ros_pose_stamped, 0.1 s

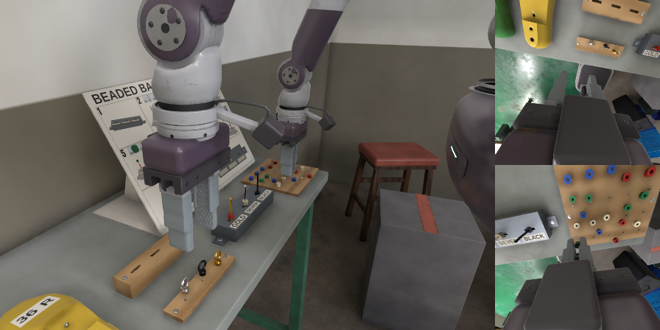R 451 -153 61, 1 0 -100, 0 -100 0, 11. L 416 269 159, 1 0 -100, 0 -100 0, 40. Base. Camera 206 539 389, 42 -82 -40, -89 -46 1
right_pose: {position: {x: 0.4510, y: -0.1533, z: 0.0614}, orientation: {x: -1.000, y: 0.000, z: -0.004, w: 0.000}}
right_gripper: {position: 0.0109}
left_pose: {position: {x: 0.4161, y: 0.2690, z: 0.1589}, orientation: {x: -1.000, y: 0.000, z: -0.005, w: 0.001}}
left_gripper: {position: 0.0399}
base: {forward: 0.0000, left: 0.0000, turn_left: 0.000}

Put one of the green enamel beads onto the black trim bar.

right_pose: {position: {x: 0.4590, y: -0.1357, z: 0.0936}, orientation: {x: -1.000, y: 0.000, z: -0.002, w: 0.000}}
right_gripper: {position: 0.0004}
left_pose: {position: {x: 0.4161, y: 0.2690, z: 0.1590}, orientation: {x: -1.000, y: 0.000, z: -0.005, w: 0.001}}
